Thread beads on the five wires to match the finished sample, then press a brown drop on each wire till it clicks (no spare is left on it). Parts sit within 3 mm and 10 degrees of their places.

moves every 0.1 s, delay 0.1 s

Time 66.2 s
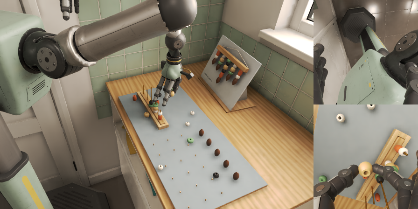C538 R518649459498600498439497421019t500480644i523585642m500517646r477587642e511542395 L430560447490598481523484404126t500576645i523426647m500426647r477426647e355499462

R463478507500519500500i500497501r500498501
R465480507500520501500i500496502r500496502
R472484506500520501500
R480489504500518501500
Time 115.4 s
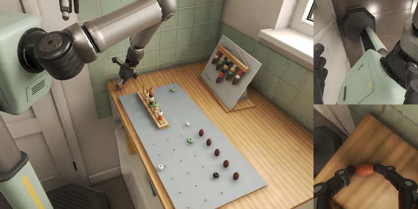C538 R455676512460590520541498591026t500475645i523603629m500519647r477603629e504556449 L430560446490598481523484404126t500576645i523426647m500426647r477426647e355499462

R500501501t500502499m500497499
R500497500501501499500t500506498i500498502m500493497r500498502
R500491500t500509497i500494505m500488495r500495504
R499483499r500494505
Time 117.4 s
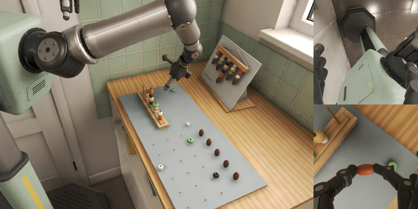C538 R518661487460589521541497591022t500478645i523585642m500518646r477583643e514550414 L430560446490598481523484404126t500576645i523426647m500426647r477426647e355499462

R510520495
R503519498
R499516500
R498513500
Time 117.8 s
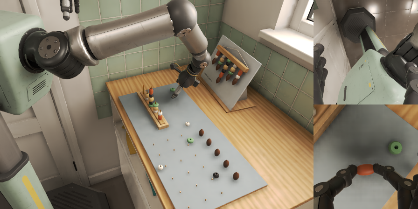C538 R525670485460590520541497591022t500478645i523587640m500518646r477588640e516555417 L430560447490598481523484404126t500576645i523426647m500426647r477426647e355499462

R498507499
R498502499
Rt500505499m500492498
Ri500498501m500491497r500498501
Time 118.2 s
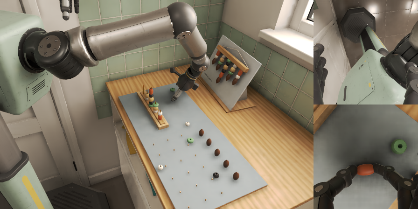C538 R525674485461590520541497591022t500478645i523587640m500518646r477587640e516557419 L430560446490598481523484404126t500576645i523426647m500426647r477426647e355499462

Rt500506498i500496502m500489496r500497502
Rt500503499i500498501m500495498r500499501
Rt500501500i500502499m500501500r500501499
Rt500499500
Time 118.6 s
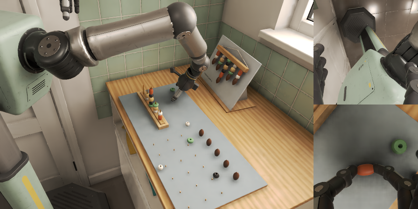C538 R525674485461590520541498591022t500478644i523584642m500518646r477586642e516557419 L430560446490598481523484404126t500576645i523426647m500426647r477426647e355499462

Ri500502499m500501500
Rt500498500
Rm500501500r500501500
Rt500493501i500501499m500505500r500502499
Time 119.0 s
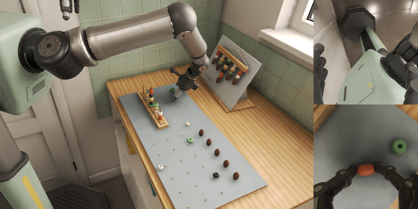C538 R525674485461590520541497591025t500478644i523587641m500520647r477587640e516557419 L430560446490598481523484404126t500576645i523426647m500426647r477426647e355499462

Rt500488501i500508495m500510500r500508495
Rt500484501i500511493m500510500r500511492
R498501498t500483501i500511493r500511492
Rt500484501i500508493r500508494
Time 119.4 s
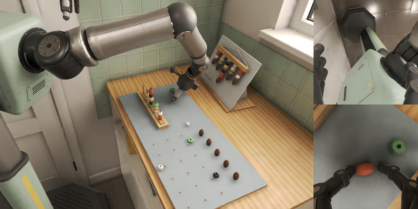C538 R525674485461590521541497591037t500473644i523593637m500528647r477594636e516557419 L430560447490598481523484404126t500576645i523426647m500426647r477426647e355499462

Rt500486501i500505496
Rt500488501i500504497r500502498
Rt500490501
Rr500502498
